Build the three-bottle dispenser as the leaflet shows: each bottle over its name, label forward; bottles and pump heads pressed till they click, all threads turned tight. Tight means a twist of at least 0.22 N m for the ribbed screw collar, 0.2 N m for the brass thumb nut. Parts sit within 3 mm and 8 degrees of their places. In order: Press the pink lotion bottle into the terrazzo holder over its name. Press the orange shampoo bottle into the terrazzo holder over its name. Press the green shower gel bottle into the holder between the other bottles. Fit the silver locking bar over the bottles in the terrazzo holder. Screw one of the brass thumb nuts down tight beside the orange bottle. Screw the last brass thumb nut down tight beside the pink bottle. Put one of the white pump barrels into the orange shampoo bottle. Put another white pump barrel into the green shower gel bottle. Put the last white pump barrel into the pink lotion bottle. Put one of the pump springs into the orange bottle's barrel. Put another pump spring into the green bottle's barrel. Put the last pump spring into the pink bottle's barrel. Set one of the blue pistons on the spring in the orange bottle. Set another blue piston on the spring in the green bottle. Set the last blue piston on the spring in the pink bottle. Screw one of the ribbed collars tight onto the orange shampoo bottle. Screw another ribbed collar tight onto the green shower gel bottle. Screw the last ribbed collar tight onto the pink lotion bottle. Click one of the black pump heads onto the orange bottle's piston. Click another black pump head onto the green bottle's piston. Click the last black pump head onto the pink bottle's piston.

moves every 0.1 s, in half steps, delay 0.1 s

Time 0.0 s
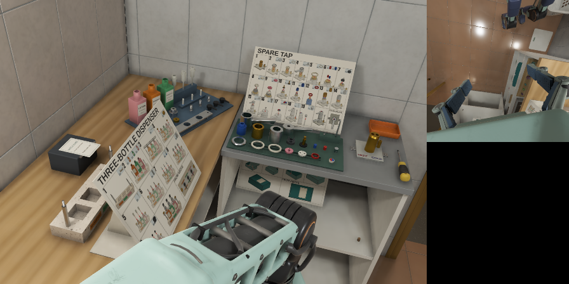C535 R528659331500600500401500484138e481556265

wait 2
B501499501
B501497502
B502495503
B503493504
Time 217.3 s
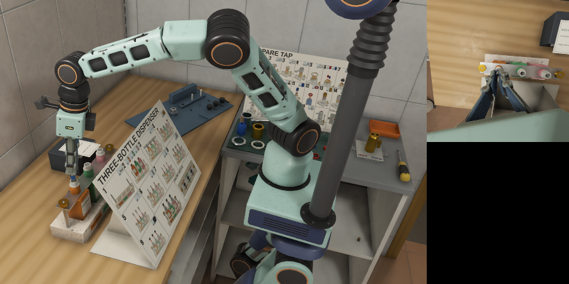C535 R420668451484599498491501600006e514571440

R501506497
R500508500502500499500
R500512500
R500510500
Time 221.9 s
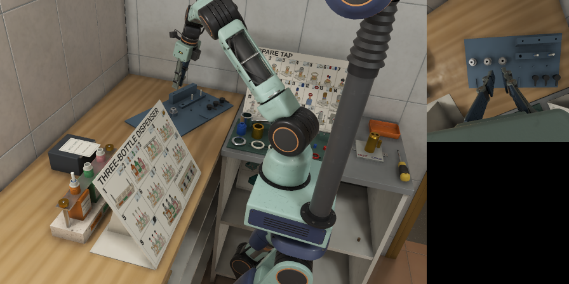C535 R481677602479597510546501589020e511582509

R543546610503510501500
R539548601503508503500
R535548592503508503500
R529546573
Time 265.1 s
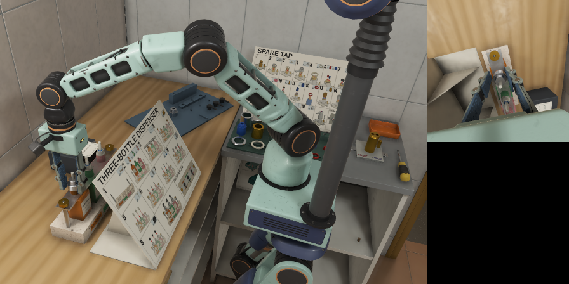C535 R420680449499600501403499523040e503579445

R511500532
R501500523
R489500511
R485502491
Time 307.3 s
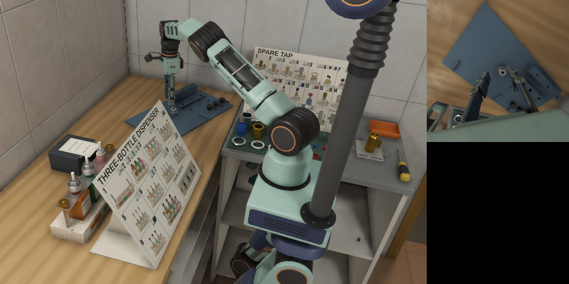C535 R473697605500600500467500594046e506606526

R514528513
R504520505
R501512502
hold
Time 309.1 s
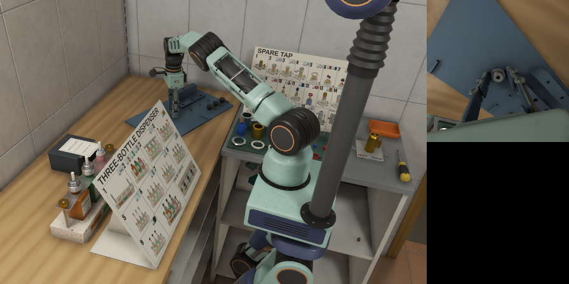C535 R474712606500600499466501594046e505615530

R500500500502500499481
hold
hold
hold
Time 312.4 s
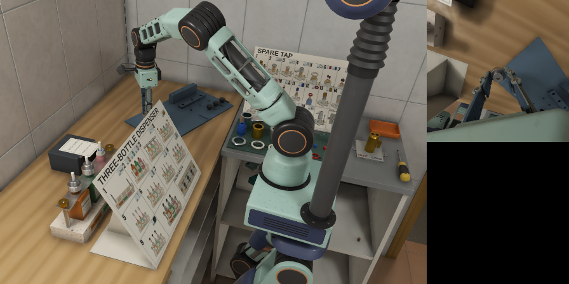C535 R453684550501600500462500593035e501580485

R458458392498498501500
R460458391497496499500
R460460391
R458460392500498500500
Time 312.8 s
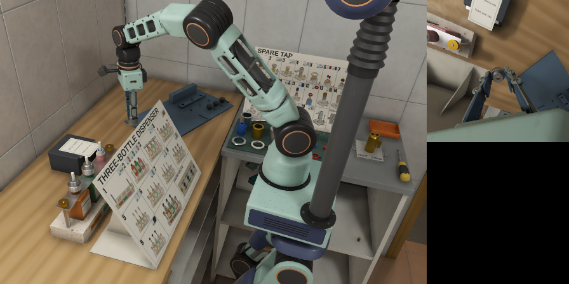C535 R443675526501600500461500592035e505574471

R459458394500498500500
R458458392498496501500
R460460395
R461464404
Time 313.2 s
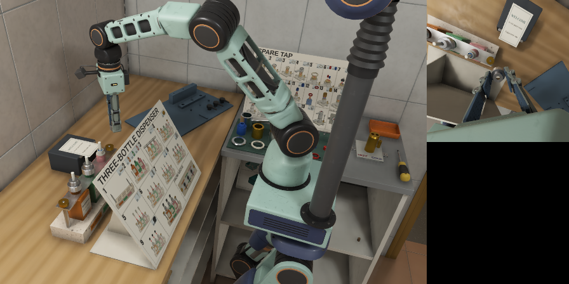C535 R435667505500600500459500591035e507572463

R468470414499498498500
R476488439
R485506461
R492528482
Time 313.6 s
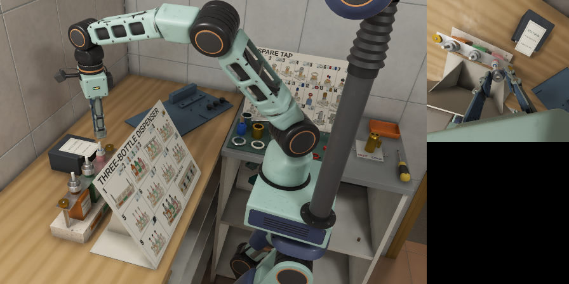C535 R429662489501600500458500591035e508572456

R498544494499500503500
R500544500
R501534502
R500520500
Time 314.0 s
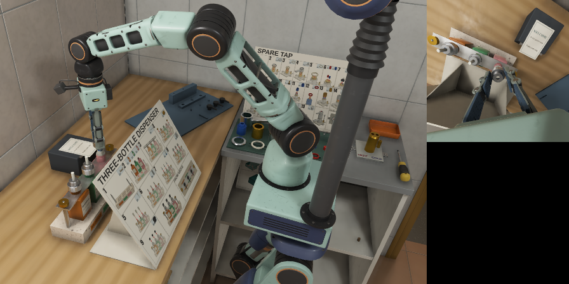C535 R429670487500600500458501591035e506574455

R500512500
hold
R500502500
R500500500
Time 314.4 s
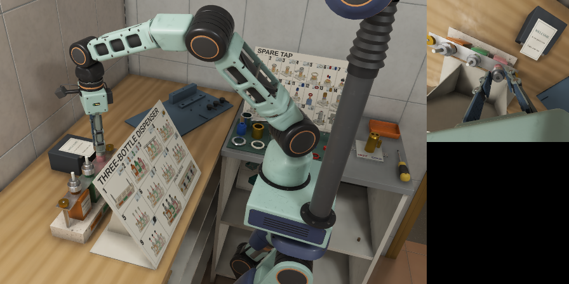C535 R429673487500600500458500591035e505574455

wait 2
R500500500500498500500
R502502499
R502506499502498499500
R499508498
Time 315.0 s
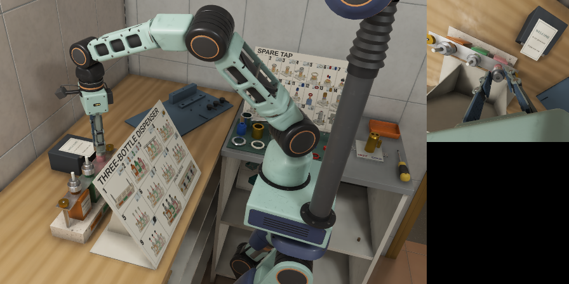C535 R429673487500600500457500590035e505574455

R499508498e494506492
R500506500
hold
hold
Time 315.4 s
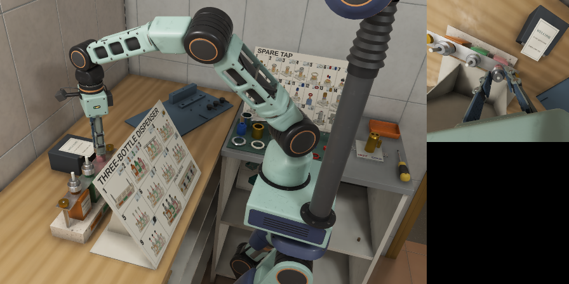C535 R429674487501600501457500590035e504575454

hold
R500506500
R500510500
R498512501
R498510501
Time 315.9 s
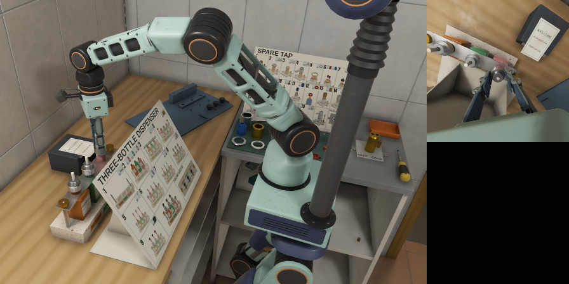C535 R429676487501600501457500590035e504575454

R500508500
R500506500
R502506499
R502508499
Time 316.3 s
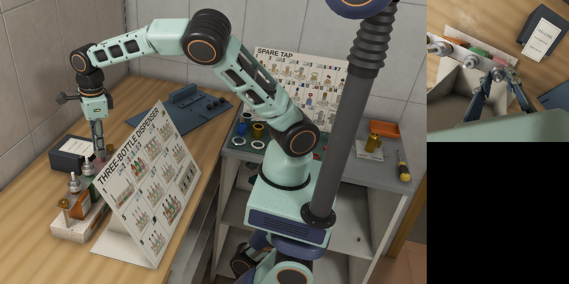C535 R428677487500600500457500590035e503576454

R502510499
R503512501
hold
R501514502500508500500
R501514502500542500500
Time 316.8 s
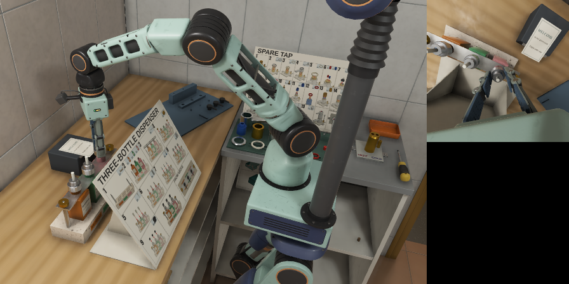C535 R428677487500600500457500590035e503576454

R500514500500580500500
R499514498501598497500
R502514499501594497500
R500514500502558499500
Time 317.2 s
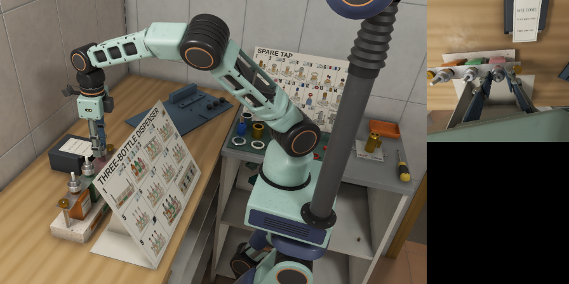C535 R429677488500600499514501599035e502578451

R500514500502522499500
hold
hold
R499504498502454499500
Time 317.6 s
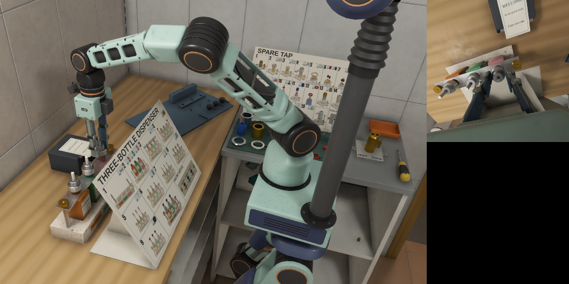C535 R429677488500600499530500595035e502579449

R499496498502406499500
R502494499500390500500
R502496499500388500500
R500498500500388500500
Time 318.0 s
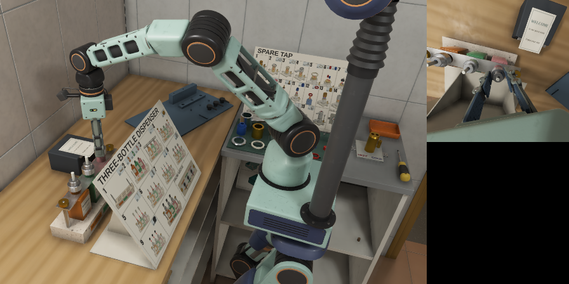C535 R429677487501600501455500589035e504576454

R499498498498388501500
R502500499498388501500
R503500501500388500500
R500500500500386500500
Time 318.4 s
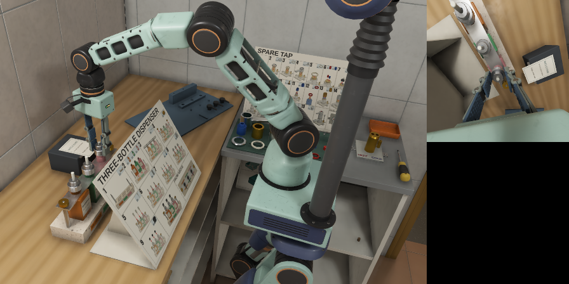C535 R429677487500600500407500536035e505573459

R500500500500388500500
R500500500500388500500
R500500500500388500500
R501500502499386498500
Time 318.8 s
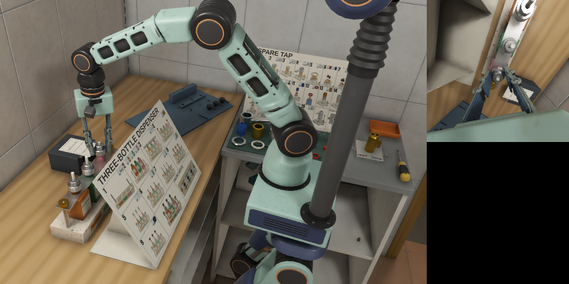C535 R429677487500600500412500453035e507572465

R503500501499394498500
R500502500500434500500
R500504500
R500504500
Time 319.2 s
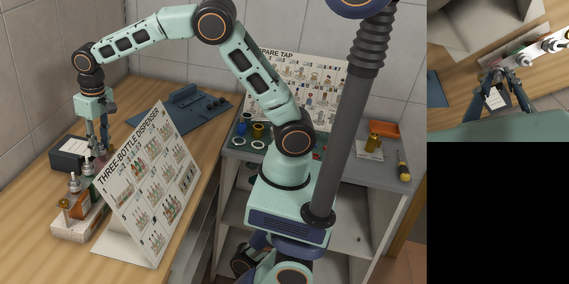C535 R429677487501600500455500410035e508571470

R499504498500500500500
R499506498
R501506497
R502508499
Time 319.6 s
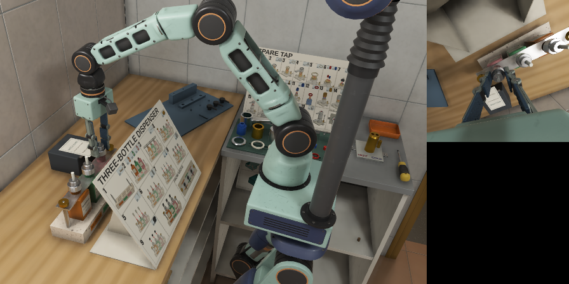C535 R429677487500600500456500410035e507571470

R503510501
R501512502e495504493
R499512503499508498500
R500512500501548497500
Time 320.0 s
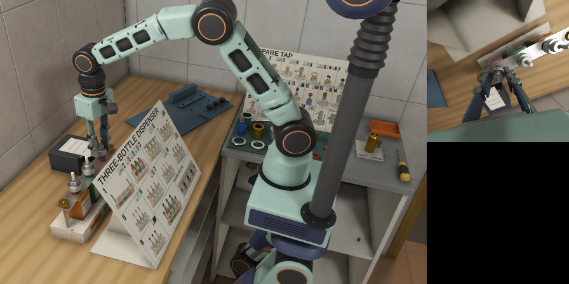C535 R429677487500600500455500411035e507571470

R499510498502590499500
R501510497502610499500
R499508498502614499500
R500508500500614500500
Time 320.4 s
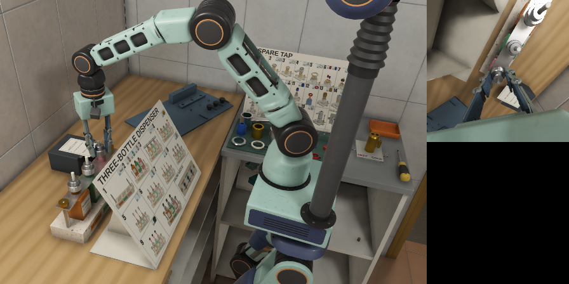C535 R429678487500600500410500457035e506572466

R500508500500614500500
R500508500499614498500
R500508500499614498500
R498508501501616497500
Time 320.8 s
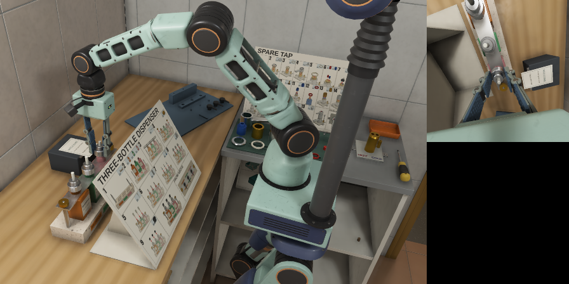C535 R429678487500600500413500549035e504574459

R500508500502616499500
R500508500502614499500
R500508500500616500500
R501508502499614498500e487522464
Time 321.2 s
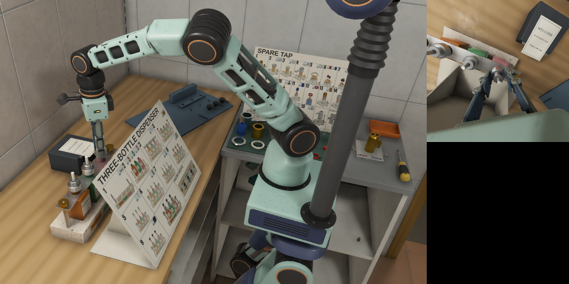C535 R429678487500600500470500595035e503576454

R501508502499606498500
R500508500499568498500
hold
hold
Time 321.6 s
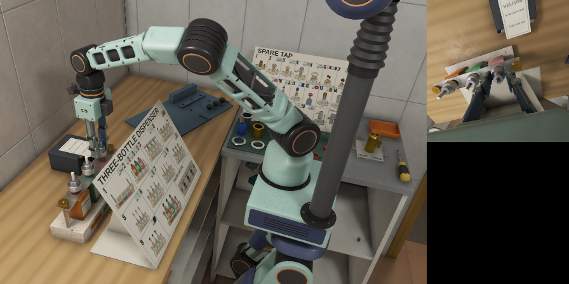C535 R429678488500600500530500595035e501579448

hold
R502508499502500499510
R502508499500500500504
hold
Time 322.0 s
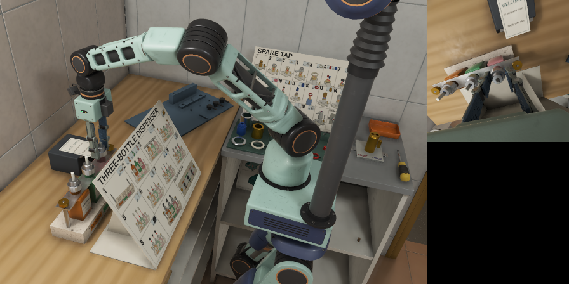C535 R429679487501600500531499595043e501580448

hold
R500498500500484500500
R499498498500456500500
R498498496500454500500
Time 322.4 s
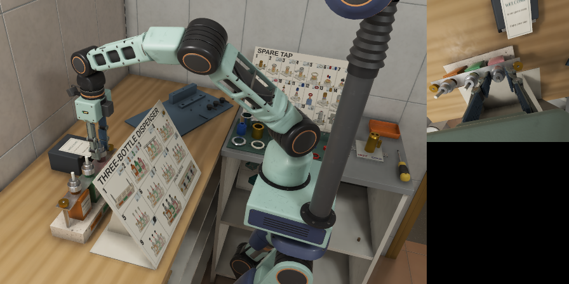C535 R429679487500600500522500598039e501579448

R499498492500476500500
R508500492500490500500
R521500493500488500500
R526500500500484500500
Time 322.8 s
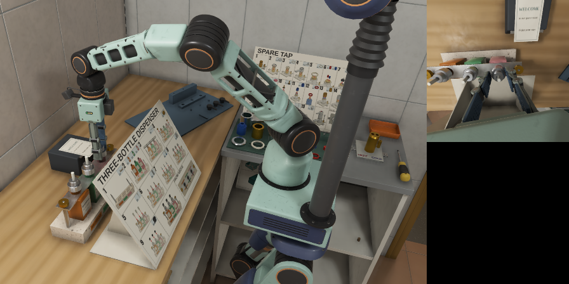C535 R430679487500600500503500600039e503578449

R515500511499482498500
R497500514499482498500
R479502511500482500500
R468502503500482500500
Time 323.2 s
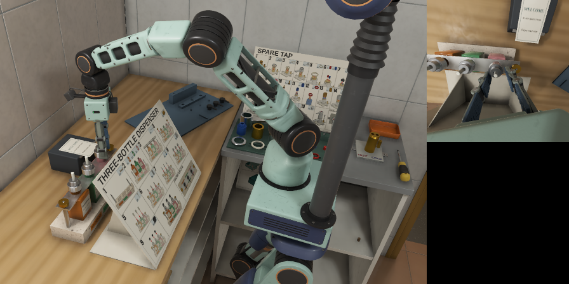C535 R431679488501600500487500599039e503577451

R465502500500482500500
R473502494501484502500
R489500485501484502500
R506500484501482502500
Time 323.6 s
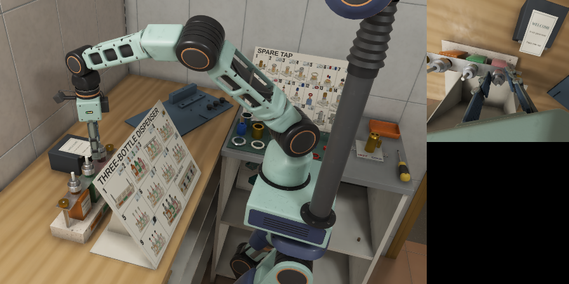C535 R426679487501600500475500597039e500579453

R524500494501482502500
R533502506500482500500
R534502509499482498500
R524502511499482498500
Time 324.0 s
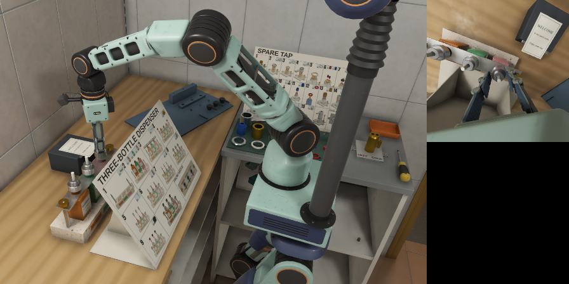C535 R431679488500600501460499592040e505575453

R509500516499482498500
R492500512499482498500
R478502499500482500500
R471502488500482500500
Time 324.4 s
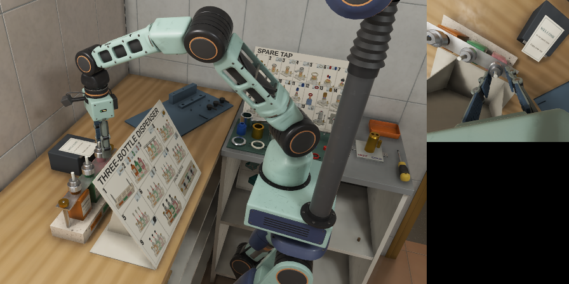C535 R431679489501600500449500586040e504575455

R468502485500484500500
R478500483501484502500
R497500482501482502500
R512500488501482502500
